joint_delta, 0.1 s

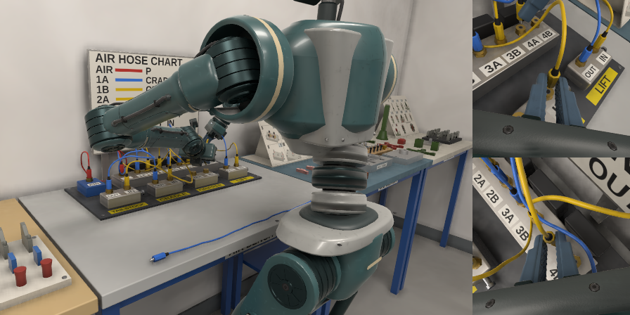R joints 78 35 -96 65 110 -46 -42, 626 -158 91, 28 49 -83, 87 -49 0, 13. L joints 62 25 -93 95 25 -26 46, 504 -85 88, 48 -71 -51, -82 -57 1, 12. Torso joints 424. Base. Camera -397 653 408, 69 -68 -25, -69 -72 6

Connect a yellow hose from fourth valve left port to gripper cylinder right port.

R494496504487504498489487 L494497501494494502499488 B500500500
